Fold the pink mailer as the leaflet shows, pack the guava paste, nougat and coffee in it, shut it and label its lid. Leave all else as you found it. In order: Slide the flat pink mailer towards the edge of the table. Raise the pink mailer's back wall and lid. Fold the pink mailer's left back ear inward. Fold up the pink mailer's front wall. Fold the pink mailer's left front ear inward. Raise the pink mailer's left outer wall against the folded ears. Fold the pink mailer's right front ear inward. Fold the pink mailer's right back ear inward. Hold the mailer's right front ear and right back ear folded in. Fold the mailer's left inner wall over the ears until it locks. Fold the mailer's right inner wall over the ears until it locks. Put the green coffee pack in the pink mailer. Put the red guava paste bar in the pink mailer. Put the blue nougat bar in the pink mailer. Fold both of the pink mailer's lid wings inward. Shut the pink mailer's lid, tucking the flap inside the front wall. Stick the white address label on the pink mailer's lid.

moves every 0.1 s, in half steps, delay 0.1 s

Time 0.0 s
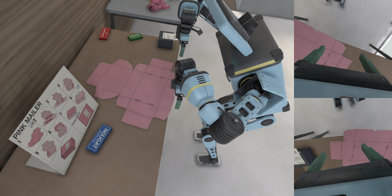C550 R563701512500600500493500400110e584661585 L550710422500600501494501400110e583668353

hold
B500501499
B499505498
B498511496
B496516494
B495521493
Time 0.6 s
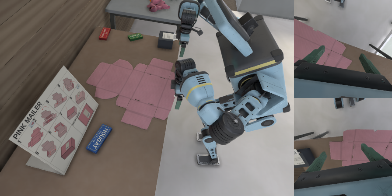C550 R563701511500600500492500400110e585661583 L550710421500600500494500400110e583668351

B495525491
B495528489
B494531488
B493533488
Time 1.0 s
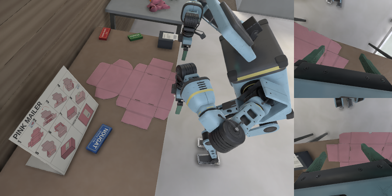C550 R566701503500600500490500401110e590661575 L550710413500600501491500400110e581668342

B492535487
B492536486
B493536486
B493535487
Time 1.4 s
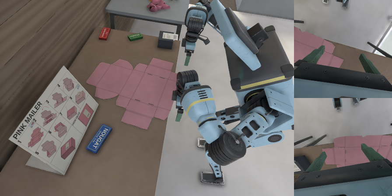C550 R570701491500600500486500401110e596661562 L550710402500600501487501401110e578668330

B493534488
B494532488
B494528489
B495524491
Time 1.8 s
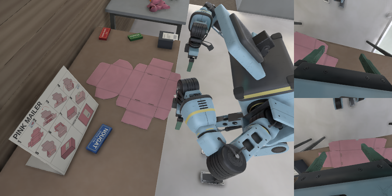C550 R572701479500600500482500402110e602661549 L550710391500600501483501401110e574668318

B496521492
B497516494
B497511496
B498506498
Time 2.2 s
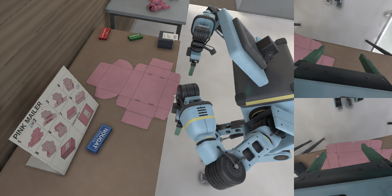C550 R574701472500600500479500402110e605661541 L549710384500600501481501402110e572668311

hold
hold
hold
hold
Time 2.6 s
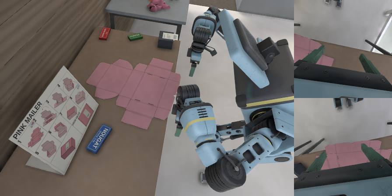C550 R574701471500600500479500402110e606661540 L549710383500600501480501402110e572668310

hold
R497502500499506501490 L489500503502502504460
R490504502497516503500 L472498510506504511460
R477508504495534506500 L441494519512512525460
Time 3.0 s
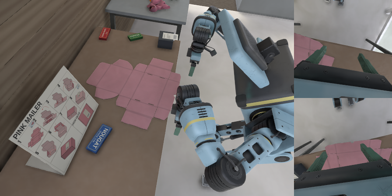C550 R574702471499600500476499403100e606661540 L547710384497600502479501402093e572668310

R463512504489554509500 L408486526517518540460
R454518506482568511500 L381474531518524555460e501506496
R449520508479578511500 L364462532517530564460e503506494
R447518508478582509500 L361446527511534573460e503510494
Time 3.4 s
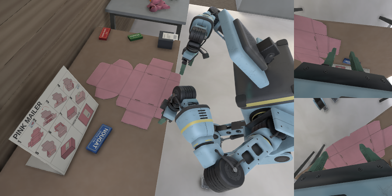C550 R565705472490599492437487423100e607663543 L525706390466593516464503407035e571669310

R445518506475582507500 L363432518504536578472e503510494
R447520508470580505500 L373418510495536582500e504508493
R447518508469580504500 L384408504483536586500e504508493
R447518508466580501500 L401402498474534587500e504510493
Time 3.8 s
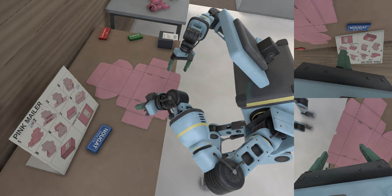C550 R553709474477596482406473478100e610666546 L497690393427560531445475420000e572671309

R447518508465578500500 L415400492464530589500e503510494
R447518508462576497500 L434404488455524587500e504508493
R447516508457574496500 L451410485447520584500e505508491
R449516508457570496500 L466418487441516582500e504510493
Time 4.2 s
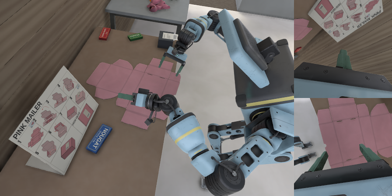C550 R541713476464589473412478542100e611671548 L480669392409516538464423447000e573673308

R452514507460564493500 L477430490436512577500e503510494
R465512506467548494500 L488444495433508575500e503510494
R477508504479530497500 L497460500431508572500
R490504502490514499500 L508482512430514566500
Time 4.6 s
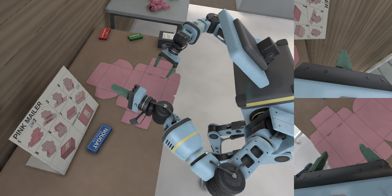C550 R532716477456583467435496576100e612676550 L475655390411486544509401487000e573674306

R496500502497506500500 L519500523433522561500
L534522534440532550500
R500500500 L545540539448540539500
L552554535446544537500e497576506
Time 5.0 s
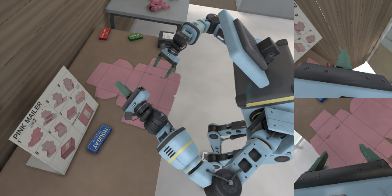C550 R531716478454582466441500581100e612677550 L481656396433478571557424530000e573682305

L562572527439548545500e497560509
L567586513437552551500e500540506
L565602495436552555500e501522501
L550612475433546558500
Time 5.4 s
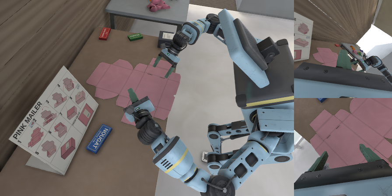C550 R531716478454582466441500581100e612677550 L492671400463497593585458532000e573695306

L528620455431536556500
L506614443435528552500
L488598442445518545500
L483570454459510533500
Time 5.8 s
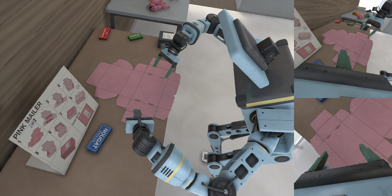C550 R531716478454582466441500581100e612677550 L498699389483538591598516512000e574696305

L488538472475504518500
L494516489489502509500
hold
L500502500
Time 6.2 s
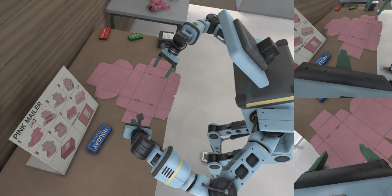C550 R531716478454582466441500581100e612677550 L496707384480550584595530505000e575696304

hold
hold
R498512496
R495530493
R488558486e486522492
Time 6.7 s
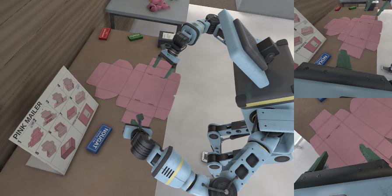C550 R531718477454582466441500581100e611677550 L496707384480550584595530505000e575696304

R482582481e480530487 Le501494499
R482592478e477538481
R484588479e481538485
R491578486e484538485
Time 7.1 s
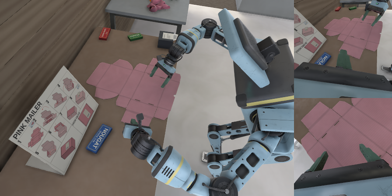C550 R527733474454582466441500581100e607684547 L496706384480550584595530505000e575694304

R495552493e494524495
R496532496499500501500 L499498504
R499532499 L500510511504500498500
R496522499 L497514530510500498500
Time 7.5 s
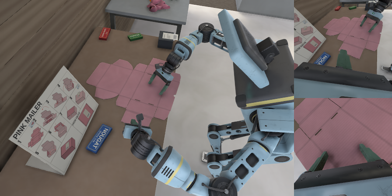C550 R526747472454582466441500581100e605690544 L496707385480550585595530505000e575695304

R497526497 L495526547515500498500
R500526497 L491534560518502498500
R506526497 L490538567521502495500
R522526493501496496500 L489540571523502496500
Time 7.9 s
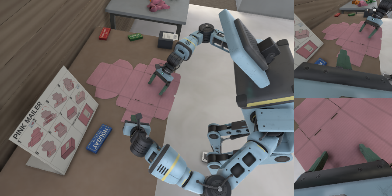C550 R526747472452581466441499581100e605691544 L495713396482539590596527507000e573701308

R542526490501492496500 L490540570523502496500
R563528488503490494500 L493536570523500496500
R579528486503490494500 L493534570523500496500
R584528485504488493500e523502519 L494534568523502496500
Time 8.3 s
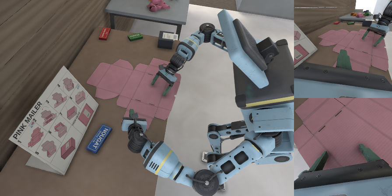C550 R532747470452580463438499579099e608692547 L493721411484524596597522511000e569712318

R580526487504486493500e522498518 L494536565521502498500
R573526489504488493500 L492530555518500498500
R566526490504490493500 L494522541514500497500
R548526493 L498512523507500498500
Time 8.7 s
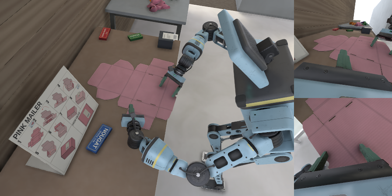C550 R545747467454580460433499574100e613691551 L491729424485509598598518513000e567722330

R528526496 L499504510503500500500
R518526498
hold
hold
R514518499
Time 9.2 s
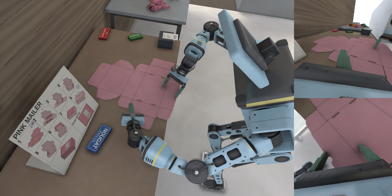C550 R548747467455580460432499573100e615691552 L491730426486507599598517513000e567724334

R511510500504498490500
R497496503508500488500
R478482507512504484500
R448480512519508477500
